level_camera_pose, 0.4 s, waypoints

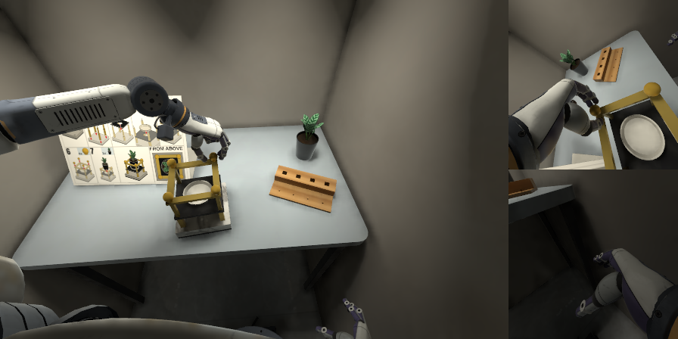R 237 756 88, -40 70 59, 83 0 56, 96, tips 15 -12 123, 21 106 124, 4 106 125, -13 107 122, -28 104 102. L -118 420 424, 0 100 0, -94 0 -35, 30, tips 15 -24 124, 23 -69 125, 6 -69 125, -10 -41 65, -21 -39 60. Base. Camera 1428, 0 75 66, 100 0 0
R559689272460570559583500556096t500500500i500500500m500500500r500500500l500500500 L470605356500600500406500465030t500500500i500500500m500500500r500500500l500500500 B500500500

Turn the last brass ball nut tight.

L471605356499600500446499416030t499500500i501500500m500501500r500501501l500501499
